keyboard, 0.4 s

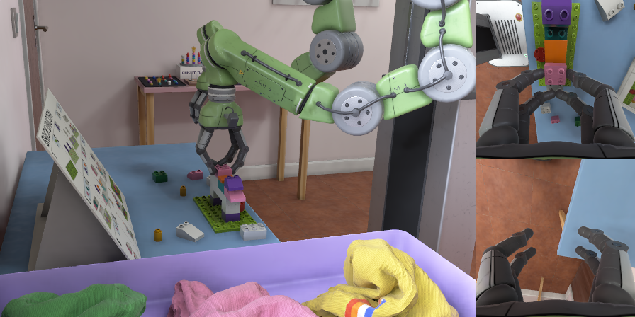R -73 361 1605, 0 100 0, -86 0 -50, 70, tips 18 -43 147, 18 44 147, -18 43 147, -18 -43 146. L -31 359 1126, 0 100 -1, -95 -1 -31, 29, tips 18 22 146, 18 -24 147, -18 -7 142, -18 8 142. Base. Camera 460, 1 29 96, 100 -3 0

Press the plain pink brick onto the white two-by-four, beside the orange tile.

R> x1 L> r17 w1 z26 thumb 0 15 0 index 0 -16 0 middle 0 -25 5 ring 0 25 5
